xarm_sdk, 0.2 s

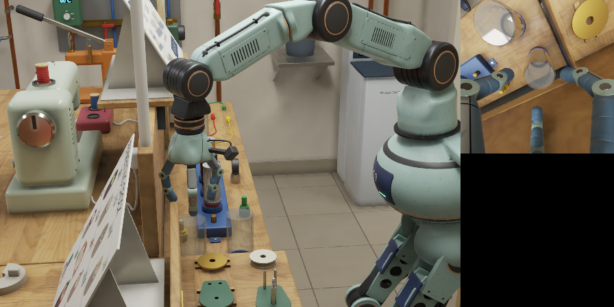R 572 338 139, 0 0 -100, 87 49 0, 71, tips 0 -44 147, 38 22 147, -38 22 147. Base. Camera 603 1614 747, -8 -93 -37, -100 9 -2
arm.set_servo_cartesian([571.6, 337.6, 138.5, 179.7, -0.1, 119.6])
arm.set_gripper_position(426)
arm.move_thumb(0.0, -43.7, 146.5)
arm.move_index(37.9, 21.5, 146.6)
arm.move_middle(-37.8, 21.6, 146.7)
base.move(0.0, 0.0, 0.0)

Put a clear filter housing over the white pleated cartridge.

arm.set_servo_cartesian([572.8, 339.2, 130.5, 179.6, -0.1, 119.5])
arm.set_gripper_position(430)
arm.move_thumb(0.0, -44.3, 146.6)
arm.move_index(38.2, 21.6, 146.6)
arm.move_middle(-38.1, 21.8, 146.8)
base.move(-0.1, 0.1, 0.0)
